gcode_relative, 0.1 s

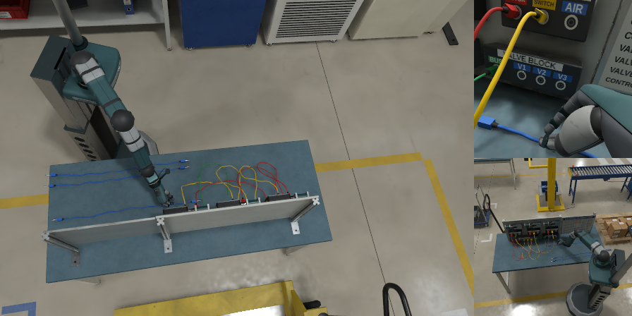R 544 -408 924, 52 7 -85, 24 -97 7, 0, tips 15 38 125, 16 56 126, 6 44 74. Base. Camera 773 -864 2802, 3 38 -92, 98 19 11

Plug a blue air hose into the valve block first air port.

G91 G1 X7.7 Y2.2 Z-1.8 A1.6 B-1.8 C-1.3 S0.0
